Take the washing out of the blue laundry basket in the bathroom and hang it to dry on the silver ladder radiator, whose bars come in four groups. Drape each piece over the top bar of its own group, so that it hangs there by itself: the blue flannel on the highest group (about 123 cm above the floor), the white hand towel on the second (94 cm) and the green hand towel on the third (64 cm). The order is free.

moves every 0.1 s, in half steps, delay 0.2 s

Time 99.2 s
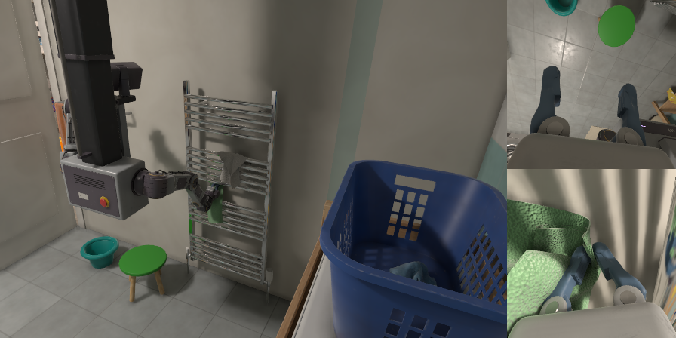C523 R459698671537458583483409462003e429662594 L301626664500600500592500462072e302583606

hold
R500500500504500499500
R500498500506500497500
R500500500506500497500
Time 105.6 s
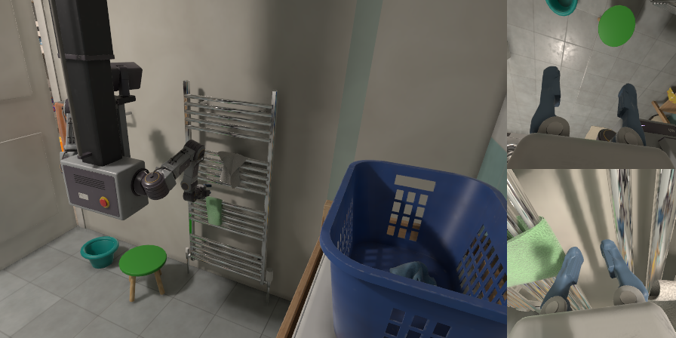C523 R448698646540526588511403524023e438622591 L301626664500600500592500462072e302583606

R485442444460506525500
R494438453462508525500
R504434458462512525500
R511430465464514527500
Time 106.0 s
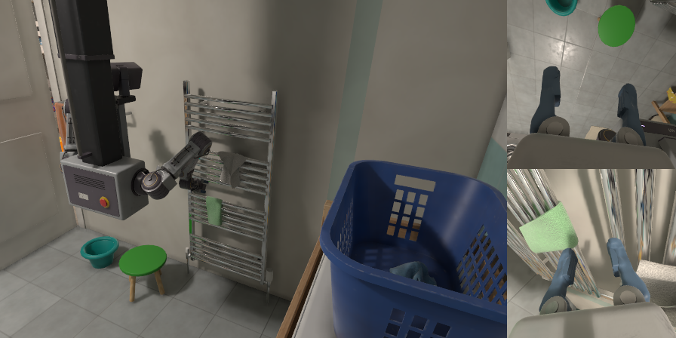C523 R444689634537552577525414545041e448609576 L301626664500600500592500462072e302583606

R514426472464514527500
R516424474464516527500
R515424476464516527500
R516424474464516529500
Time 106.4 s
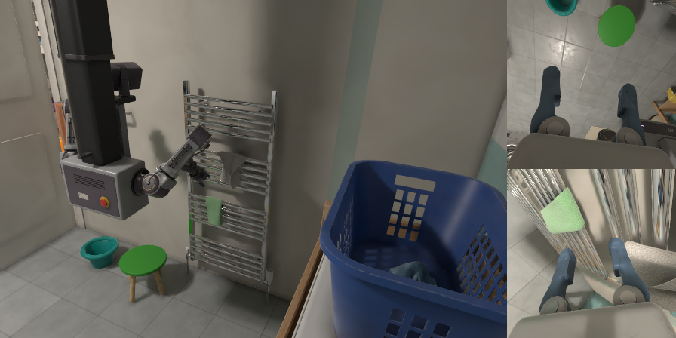C523 R446677629532572561541431560041e450597560 L301626664500600500592500462072e302583606

R516424474464516529500
R518422474466516530500
R517422476466516528500
R515422476466516528500
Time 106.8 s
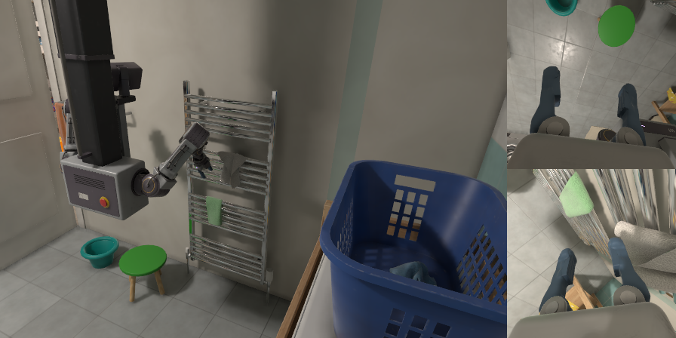C523 R449664624523588541557453567041e449592550 L301626664500600500592500462072e302583606

R513426476466516528500
R511436479471514522500
R508450485478510517500
R505470493487506510500
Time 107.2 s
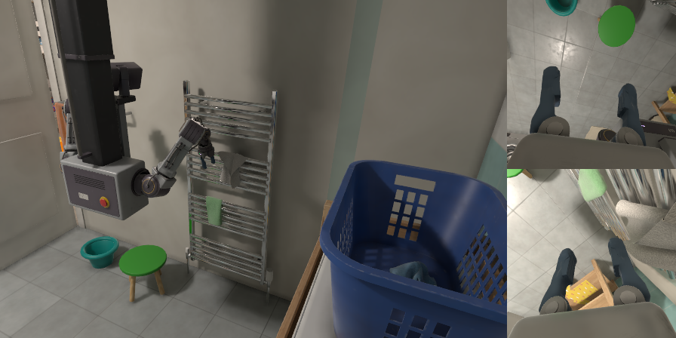C523 R452650620511597521569478568041e444588549 L301626664500600500592500462072e302583606

hold
hold
R500500498
hold
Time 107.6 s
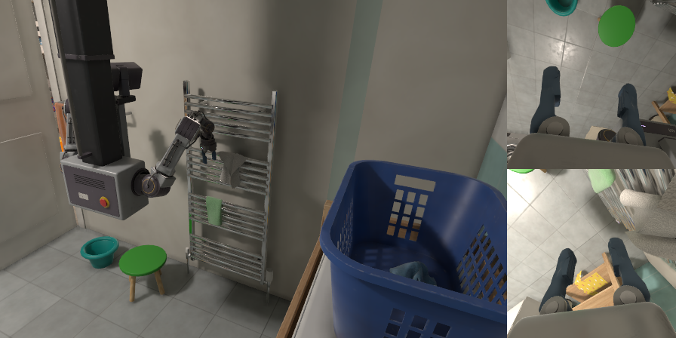C523 R453645618505599513573487567041e440586552 L301626664500600500592500462072e302583606

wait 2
R500496500 L500496500e500496500
R500488500e500488502 L500488500e500488500
R500478500e500478502 L500478500e502478500
R500468502e500468502 L500468500e502468500
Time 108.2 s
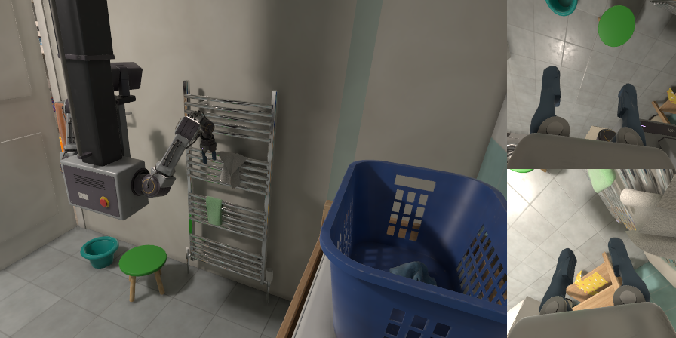C523 R453645618505599513573487567041e440586552 L301626664500600500592500462072e302583606

R500460500e502458502 L500460500e502458500
R500450500e500452502 L500450500e498452500
R500442500e496448501 L500442500e490448499
R500436500e492446501 L500436502e484448498
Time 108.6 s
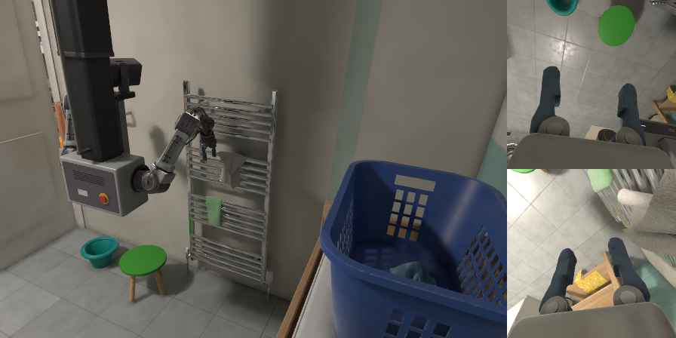C523 R453640618505599513573487567041e439581552 L301621663500600500592500462072e302578606

R500442500e496446501 L500442502e490450499
R500448500e498448502 L500448500e498450500
R500452500e500450502 L500452500e502450500
R500450500e500450502 L500450500e500450500
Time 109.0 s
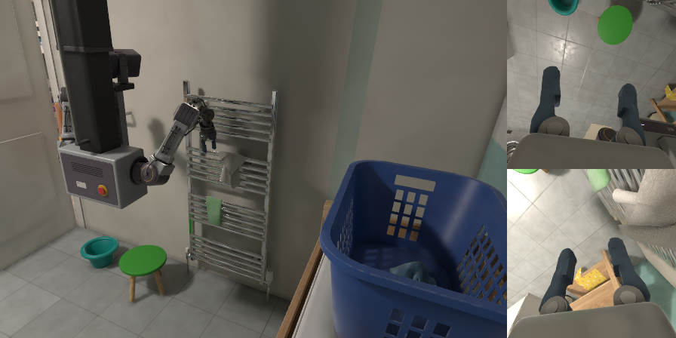C523 R453629618505599513573487567041e439572552 L301611664500600500593500462072e300569605

R500452500e502450500 L500450500e502450500
R500450500e500450500 L500448500e500448500
R500448500e500448500 L500448500e498450500
R500448500e500450500 L500450500e500450500
